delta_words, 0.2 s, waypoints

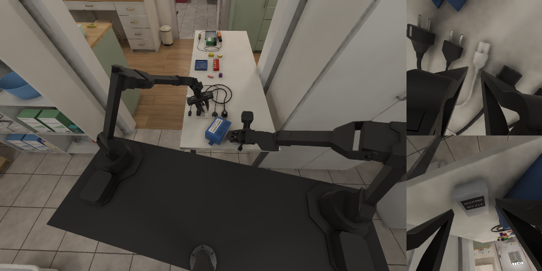R 190 645 418, 5 84 54, -100 0 9, 66. L 14 667 632, 35 94 -6, -94 34 -6, 21. Camera 694, 0 83 56, 100 0 0

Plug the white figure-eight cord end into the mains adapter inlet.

R right 1 down 13 away 1 cw 1 L down 9 tipaway 0
